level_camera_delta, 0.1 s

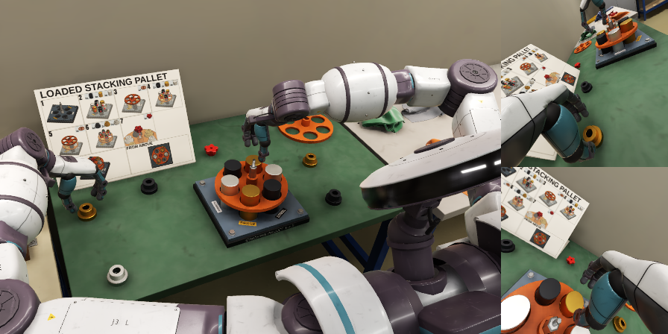R 76 765 1035, 0 100 1, -38 -1 93, 56, tips 21 20 153, 34 95 155, 9 96 155. L -385 860 882, 1 100 1, -62 1 -78, 55, tips 21 -20 153, 34 -95 154, 9 -95 154. Base. Camera 921, 5 63 78, 100 -8 0

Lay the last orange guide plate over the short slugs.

R520493536500500500499t500500500i500500500m500499500 L500500500500500500501t500500500i500500500m500500500 B500500500
